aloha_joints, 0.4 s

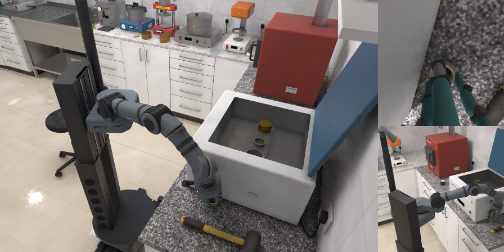R joints 67 -29 69 55 2 71 -108, 561 -367 42, 17 28 -95, 63 -77 -11, 46. Torso joints 870. Base. Camera 481 -1080 978, -3 79 -61, 100 5 2
[1.175, -0.515, 1.198, 0.952, 0.032, 1.247, -1.877, 0.36, 0.870, 0.000, 0.000, 0.000]

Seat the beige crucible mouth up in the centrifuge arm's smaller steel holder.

[1.179, -0.510, 1.167, 0.961, 0.018, 1.275, -1.885, 0.33, 0.871, 0.000, 0.000, 0.000]
